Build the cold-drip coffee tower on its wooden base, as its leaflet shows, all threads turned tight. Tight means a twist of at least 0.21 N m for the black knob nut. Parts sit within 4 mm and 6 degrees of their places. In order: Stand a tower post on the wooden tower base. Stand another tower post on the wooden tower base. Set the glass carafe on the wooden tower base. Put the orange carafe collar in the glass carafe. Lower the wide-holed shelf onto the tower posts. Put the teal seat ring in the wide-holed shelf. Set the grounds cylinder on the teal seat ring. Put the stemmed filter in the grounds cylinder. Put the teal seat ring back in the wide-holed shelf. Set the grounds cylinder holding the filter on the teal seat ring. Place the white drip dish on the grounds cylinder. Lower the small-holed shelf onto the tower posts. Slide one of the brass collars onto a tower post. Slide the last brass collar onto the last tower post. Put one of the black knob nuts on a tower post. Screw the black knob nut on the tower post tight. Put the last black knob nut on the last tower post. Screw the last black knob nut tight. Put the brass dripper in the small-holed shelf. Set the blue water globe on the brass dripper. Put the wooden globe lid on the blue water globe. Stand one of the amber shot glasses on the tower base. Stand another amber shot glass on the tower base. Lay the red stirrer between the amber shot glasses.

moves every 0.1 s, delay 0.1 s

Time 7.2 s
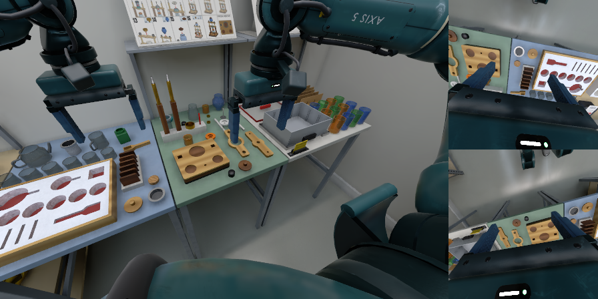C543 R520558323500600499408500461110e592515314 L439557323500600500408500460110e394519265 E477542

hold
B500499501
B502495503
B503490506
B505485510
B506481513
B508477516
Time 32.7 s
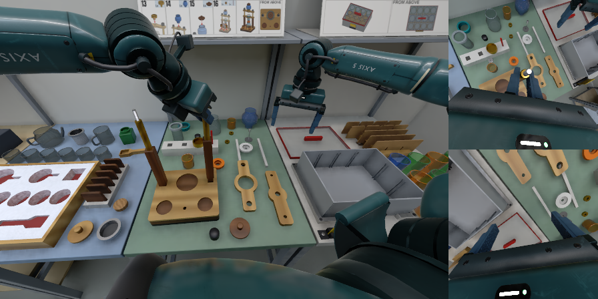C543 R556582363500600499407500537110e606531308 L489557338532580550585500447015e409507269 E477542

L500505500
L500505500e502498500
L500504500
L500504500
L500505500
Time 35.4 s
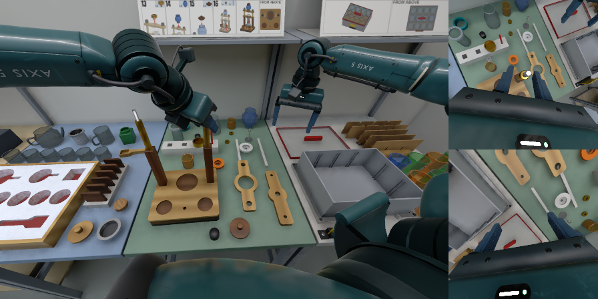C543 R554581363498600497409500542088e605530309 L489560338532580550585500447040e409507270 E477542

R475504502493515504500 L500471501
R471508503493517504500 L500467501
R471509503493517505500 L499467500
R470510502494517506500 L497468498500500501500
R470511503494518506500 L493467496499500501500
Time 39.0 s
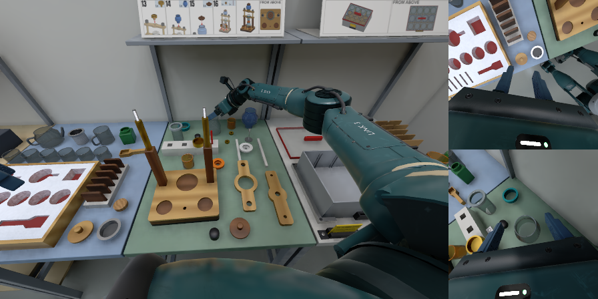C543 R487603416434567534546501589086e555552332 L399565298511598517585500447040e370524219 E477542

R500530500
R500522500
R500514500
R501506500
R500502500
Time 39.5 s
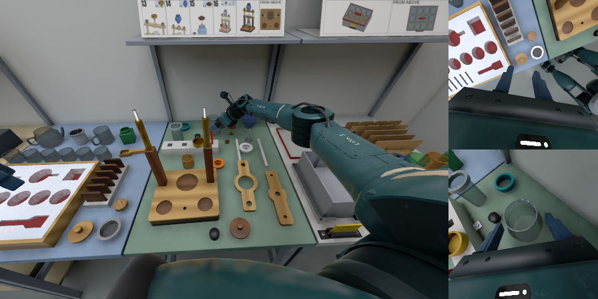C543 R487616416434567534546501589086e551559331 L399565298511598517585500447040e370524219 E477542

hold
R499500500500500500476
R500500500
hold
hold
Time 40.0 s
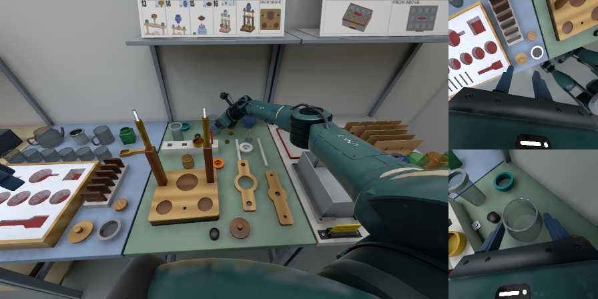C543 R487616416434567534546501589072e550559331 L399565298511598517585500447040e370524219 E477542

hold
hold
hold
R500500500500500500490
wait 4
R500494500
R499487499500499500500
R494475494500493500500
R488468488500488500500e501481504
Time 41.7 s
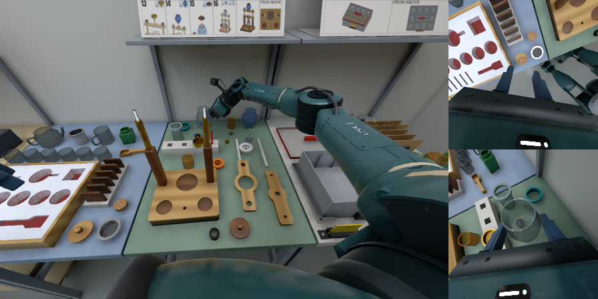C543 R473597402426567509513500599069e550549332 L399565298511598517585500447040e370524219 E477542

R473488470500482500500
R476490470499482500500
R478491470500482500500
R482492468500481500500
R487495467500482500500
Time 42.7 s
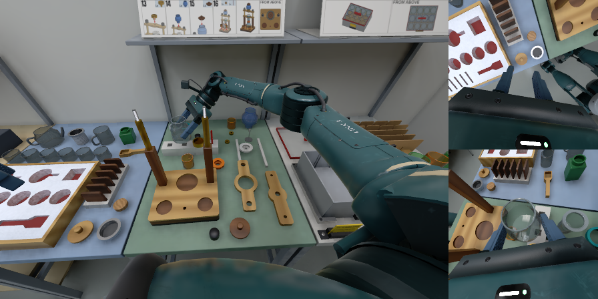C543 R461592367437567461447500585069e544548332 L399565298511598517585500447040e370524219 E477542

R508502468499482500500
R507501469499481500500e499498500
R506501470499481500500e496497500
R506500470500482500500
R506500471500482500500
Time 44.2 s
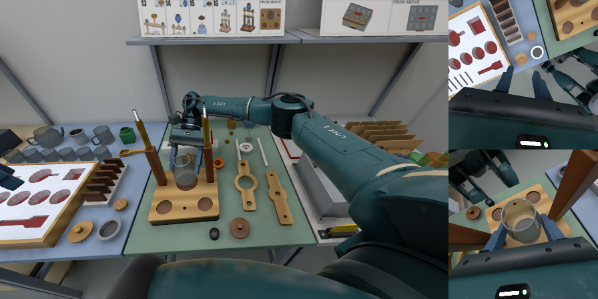C543 R469602333487566426401500517069e537552331 L399565298511598517585500447040e370524219 E477542

R500500500501500500500
R500500500
hold
hold
R500501500
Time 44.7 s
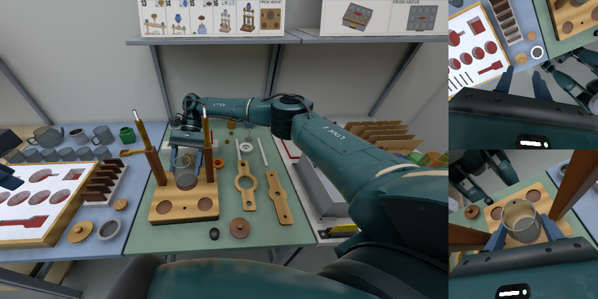C543 R469602333487567427401500517069e537552331 L399565298511598517585500447040e370524219 E477542

R500503501
R500505502
R500505501
R499505501
R499505501
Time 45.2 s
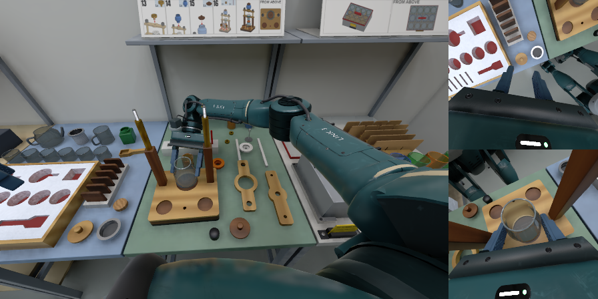C543 R469605333487567427402500517069e536553331 L399565298511598517585500447040e370524219 E477542

R500504501
hold
R500502500
R500503500499500499500
R500504500
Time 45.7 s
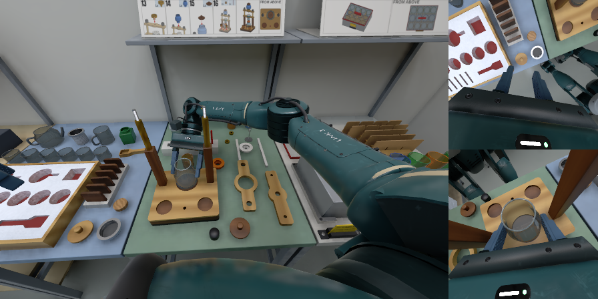C543 R469607333487566426401500517069e535554330 L399565298511598517585500447040e370524219 E477542

R500504500500500500500
R500504500
R500503500
R500502500
hold
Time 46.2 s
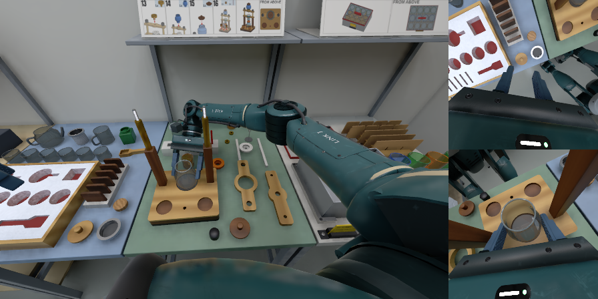C543 R469608334487567426401500517069e534555330 L399565298511598517585500447040e370524219 E477542

hold
R500501500500500500511
hold
hold
hold
R500498500
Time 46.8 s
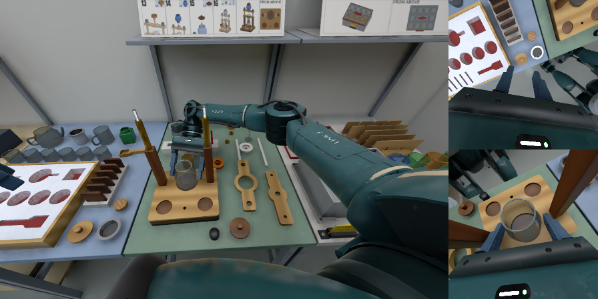C543 R469608333487566426401500517080e534555330 L399565298511598517585500447040e370524219 E477542

R500493500
R500485500
R500477500
R500471500
R500468500e504481503
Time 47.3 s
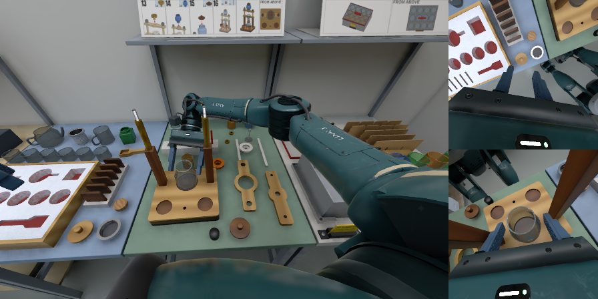C543 R469599333487567427401500517080e536551331 L399565298511598517585500447040e370524219 E477542

R499469501501501500500
R498473503504506499500
R497478505508511498500
R495480509510513498500
R494481512510513497488
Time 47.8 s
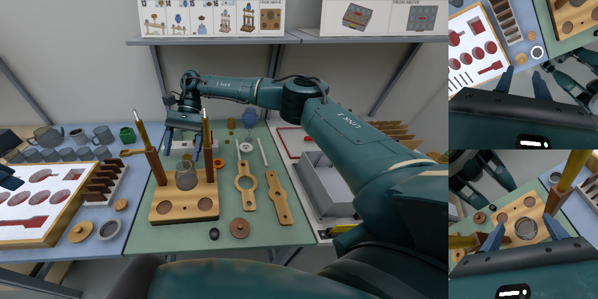C543 R468585336480574436405500530080e543541332 L399565298511598517585500447040e370524219 E477542

R495483516510514496500
R497487520510514496500
R502494525510514495500
R506501526510514494500
R511507524510514494500
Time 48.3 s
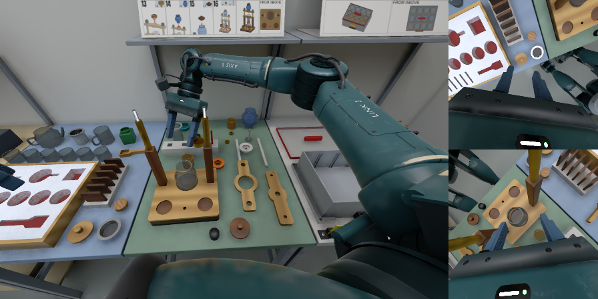C543 R468580347474587458416501554068e547533332 L399565298511598517585500447040e370524219 E477542

R517511521510514494500
R522513517509514494500
R524515514508514493500e521491498
R526516511508514492500
R527517510508513492500
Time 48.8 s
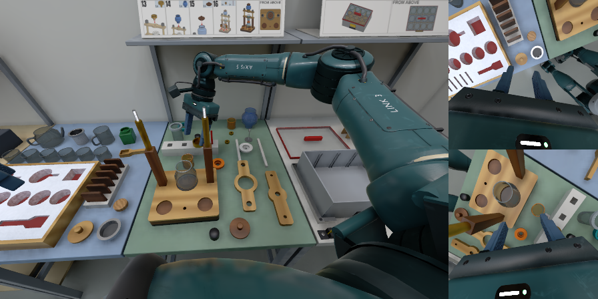C543 R479588355477595479433500574068e557529331 L399565298511598517585500447040e370524219 E477542

R527521508507513491500
R525525508506514491500
R522531507506514491500
R518536505506513491500
R513538503505512491500
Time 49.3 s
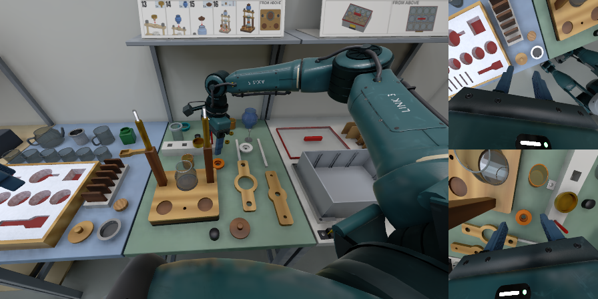C543 R492605359492600496456500590068e562530331 L399565298511598517585500447040e370524219 E477542

R509535502504511492500
R505525501502508494500e488504502
R502515501501505496500
R500506501
R500503500
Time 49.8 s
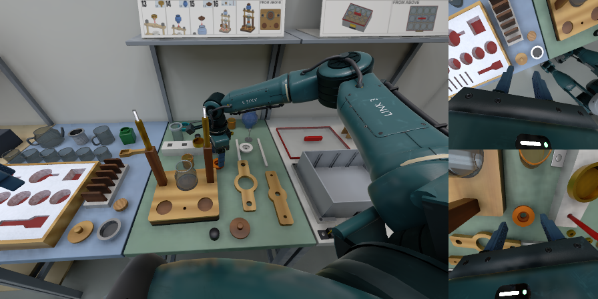C543 R494615360500600500466500594068e557532332 L399565298511598517585500447040e370524219 E477542

hold
hold
hold
R500503500
R500507500
R501512500
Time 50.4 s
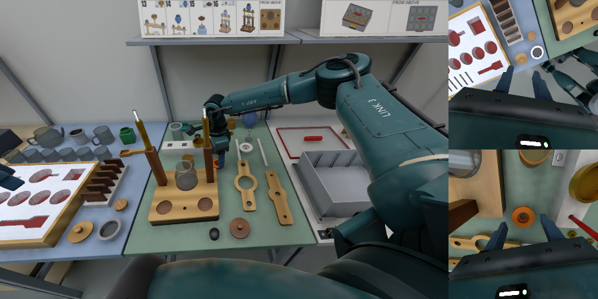C543 R494617360500600500465500594068e557533332 L399565298511598517585500447040e370524219 E477542

R501515500499501500500
R500513500
R499508500500500500500
R500504500
hold
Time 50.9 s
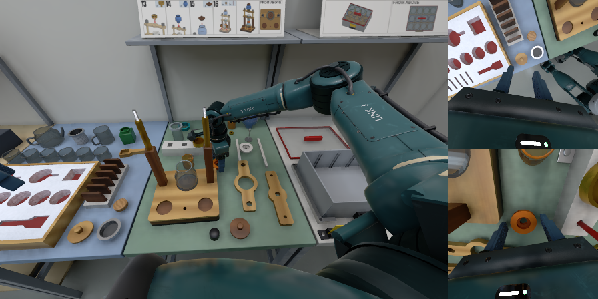C543 R494622360500600499466501594068e556536332 L399565298511598517585500447040e370524219 E477542

R500500500
R500500500500500500473
hold
hold
hold
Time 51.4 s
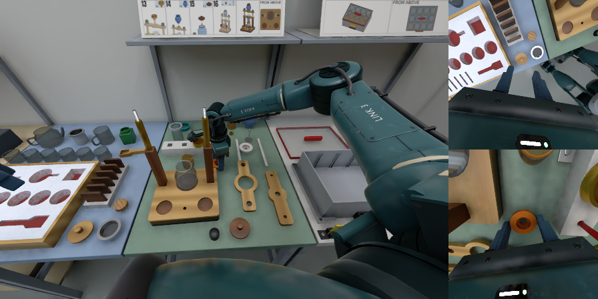C543 R494622360500600499466501594048e556536332 L399565298511598517585500447040e370524219 E477542

hold
hold
hold
R500500500500500500490
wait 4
R500494500
R500487500500501500500
R499475500500506500500
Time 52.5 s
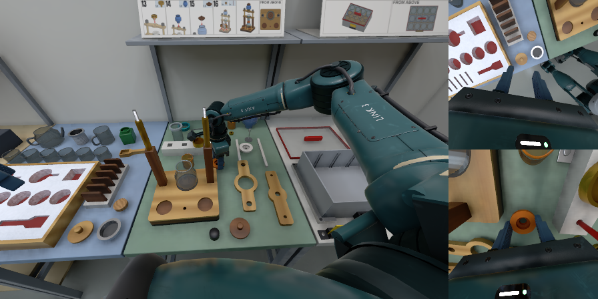C543 R494618360500600499468501595047e557535332 L399565298511598517585500447040e370524219 E477542

R498465500500510500500
R494456501500513500500
R489454501500515500500
R481460502500515500500
R474468502500514500500e477483497
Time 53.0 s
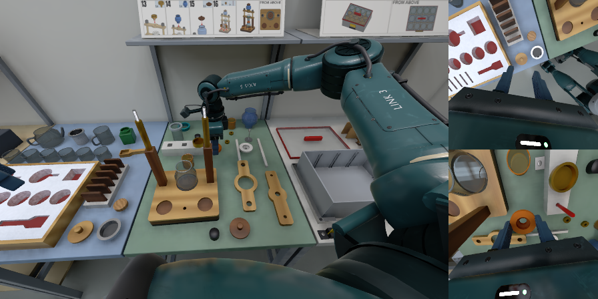C543 R490598361500600500490500599047e555525331 L399565298511598517585500447040e370524219 E477542

R466474495500514500500
R462476486501516500500
R465479475501517500500
R473481466500517501500
R483482459500516501500
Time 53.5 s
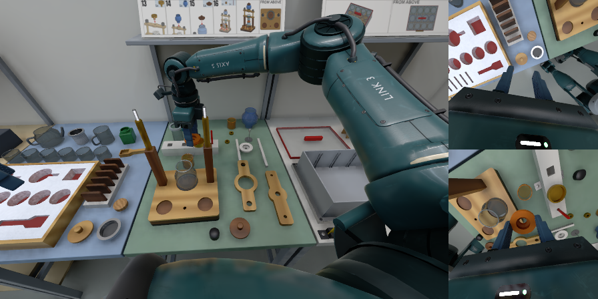C543 R471584349500600500522500597047e542517328 L399565298511598517585500447040e370524219 E477542

R491485459499516501500
R497496466499514500500
R499507474499511500500
R500516484500509500500e497498499
R500520492500508500500
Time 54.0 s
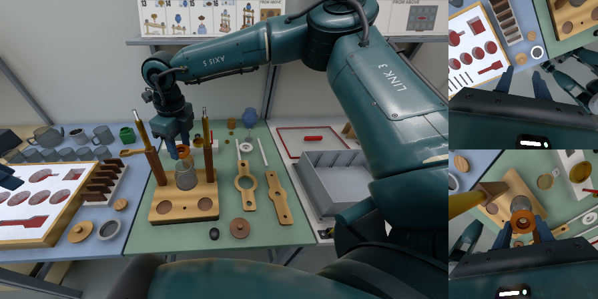C543 R470585335500600500542500591047e541512326 L399565298511598517585500447040e370524219 E477542

R500518497499505500500
R500513499499502500500
R500506500500501500500
R500503500
hold
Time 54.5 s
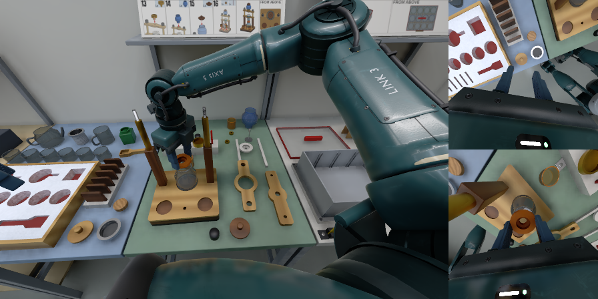C543 R470591334500600500547500588047e540514327 L399565298511598517585500447040e370524219 E477542

hold
hold
R500501500
R500503500
R500505501
R500505501
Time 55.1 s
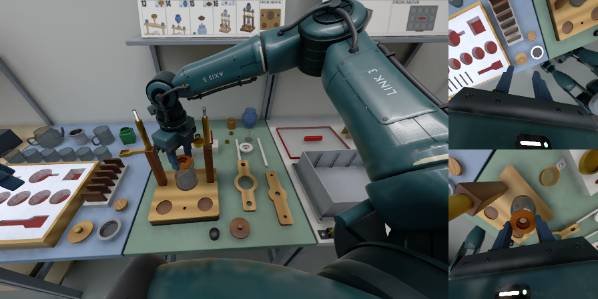C543 R470593334500600500547500588047e540515327 L399565298511598517585500447040e370524219 E477542

R500503500
R500502500
R500503500
R500505500
R500505500
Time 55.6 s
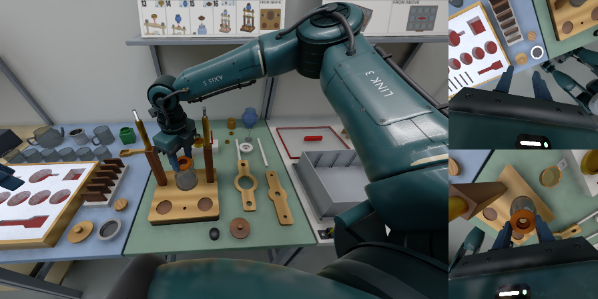C543 R470594334500600500547500588047e540516328 L399565298511598517585500447040e370524219 E477542

R500505500
R500505500
R500504500
R500500500
hold
hold
